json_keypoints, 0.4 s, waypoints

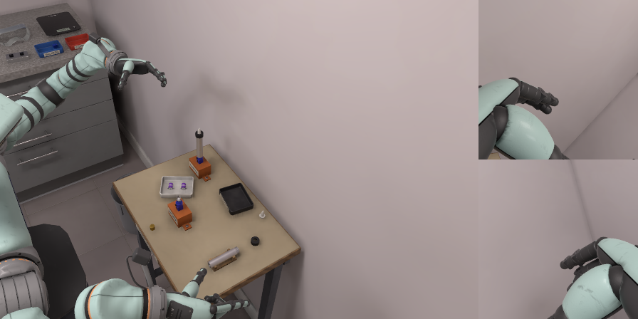R 379 -462 1228, 87 27 -41, 32 -95 4, 60, tips 13 -10 103, 13 88 104, 5 36 63. L 469 72 1316, -31 -95 -5, -95 31 -3, 81, tips 13 10 103, 18 -89 104, 3 -89 105. Base. Camera 173 -765 1905, 42 58 -70, 84 -55 5
{"right": {"points": [274.8, -494.3, 1277.9, 366.3, -423.7, 1226.7, 391.5, -499.4, 1229.7], "thumb": [12.8, -10.5, 103.3], "index": [12.8, 87.6, 104.3], "middle": [5.5, 36.3, 62.6]}, "left": {"points": [506.7, 186.4, 1321.3, 421.6, 88.1, 1314.4, 517.2, 56.7, 1317.1], "thumb": [12.7, 10.3, 103.3], "index": [17.8, -89.0, 104.3], "middle": [3.4, -89.5, 105.3]}, "base": [0.0, 0.0, 0.000]}

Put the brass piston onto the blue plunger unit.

{"right": {"points": [364.8, -458.3, 1200.2, 420.9, -366.3, 1133.8, 464.9, -433.2, 1126.9], "thumb": [12.6, -10.3, 103.3], "index": [12.7, 89.0, 104.2], "middle": [5.5, 36.3, 62.5]}, "left": {"points": [507.2, 186.3, 1321.6, 422.1, 88.1, 1314.7, 517.7, 56.7, 1317.5]}, "base": [0.0, -0.1, 0.000]}
